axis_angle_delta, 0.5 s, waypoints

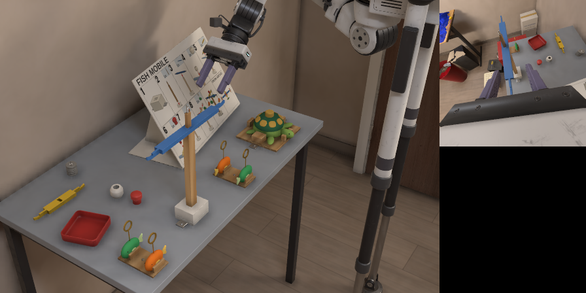R 528 424 333, 7 78 -62, 99 -11 -2, 54. Base. Camera -111 1557 1040, 39 -72 -57, -88 -47 0

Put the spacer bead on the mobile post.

position: 8.5 6.5 -4.7; rotation: -0.72 0.14 -0.69 7.1
base: 0.0 0.0 0.0
